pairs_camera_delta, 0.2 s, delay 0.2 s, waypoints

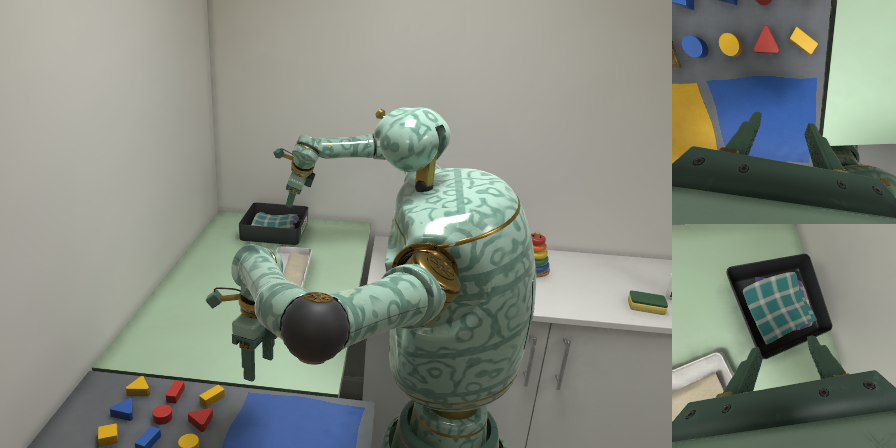R -136 -90 1910, -25 61 75, 26 -70 66, 64. L -149 269 1159, -4 91 40, 39 -36 85, 61. Base. Camera 857, 3 -91 -40

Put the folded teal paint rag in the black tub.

R: position x=+39 y=+6 z=+2 rotation rx=-1.1 ry=-5.1 rz=+13.9 grip=+8 | L: position x=+1 y=-1 z=+0 rotation rx=+0.3 ry=+0.3 rz=+0.0 grip=+9 | base forward=+0 left=+0 turn_left=+0.0
